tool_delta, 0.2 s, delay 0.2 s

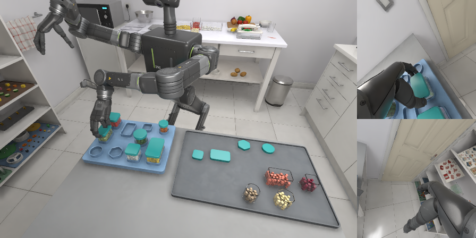R -534 274 800, 0 100 0, -77 0 -63, 96, tips 15 -12 123, 21 106 124, 4 106 125, -13 107 122, -28 104 102. L -340 556 586, 0 100 0, 17 0 99, 71, tips 15 -4 124, 24 -90 125, 6 -90 125, -10 -43 56, -22 -42 51. Base. Camera 644, 0 65 76, 100 0 0

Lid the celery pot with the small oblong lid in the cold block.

R500500500500500500500t500500500 L500500493500500500513t501507500i499493500m500494500r500501502l501500500 B500500500
